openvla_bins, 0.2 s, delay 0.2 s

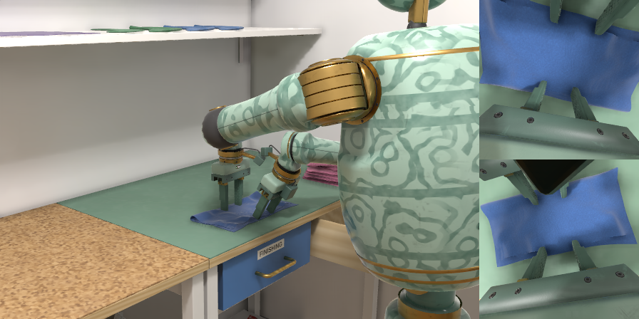R 65 135 1506, -37 78 50, 62 -19 76, 50. L -22 120 1575, 1 97 24, -62 19 -76, 48. Base. Camera 1312, 0 -97 -24

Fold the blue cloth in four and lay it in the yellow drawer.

128 128 128 128 128 128 102 128 129 128 128 128 129 104 128 128 128
